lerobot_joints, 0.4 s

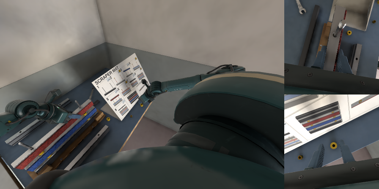R joints 30 74 -61 108 -137 43 44, 448 -369 63, 50 4 -86, 9 -100 0, 38. L joints 71 25 -85 81 -98 55 -17, 545 7 147, 18 -48 -86, -94 -35 0, 27. Torso joints 436. Base. Camera 90 -54 605, 53 -46 -71, -66 -75 0
{"right_j1.pos": 30.1, "right_j2.pos": 73.7, "right_j3.pos": -61.3, "right_j4.pos": 108.3, "right_j5.pos": -136.6, "right_j6.pos": 42.7, "right_j7.pos": 43.6, "right_grip.pos": 34, "left_j1.pos": 71.3, "left_j2.pos": 25.1, "left_j3.pos": -84.7, "left_j4.pos": 80.8, "left_j5.pos": -97.8, "left_j6.pos": 54.9, "left_j7.pos": -16.9, "left_grip.pos": 24, "t1.pos": 435.7, "forward.pos": 0.0, "left.pos": 0.0, "turn_left.pos": 0.0}

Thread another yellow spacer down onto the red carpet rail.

{"right_j1.pos": 30.1, "right_j2.pos": 73.7, "right_j3.pos": -61.3, "right_j4.pos": 108.3, "right_j5.pos": -136.6, "right_j6.pos": 42.7, "right_j7.pos": 43.7, "right_grip.pos": 34, "left_j1.pos": 70.8, "left_j2.pos": 25.0, "left_j3.pos": -84.9, "left_j4.pos": 80.3, "left_j5.pos": -97.8, "left_j6.pos": 54.4, "left_j7.pos": -17.4, "left_grip.pos": 41, "t1.pos": 435.8, "forward.pos": 0.0, "left.pos": -0.2, "turn_left.pos": 0.0}
